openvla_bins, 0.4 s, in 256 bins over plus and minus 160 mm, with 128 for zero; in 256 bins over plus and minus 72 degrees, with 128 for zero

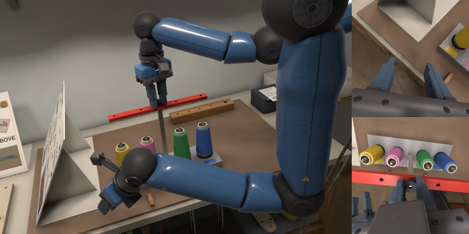R -52 -47 924, 10 86 51, 81 -36 45, 23. L -163 217 804, -40 52 75, 62 -45 64, 54. Base. Camera 694, -10 -86 -51

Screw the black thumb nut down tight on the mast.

128 128 128 137 202 170 0 128 128 128 128 128 128 147 128 128 128
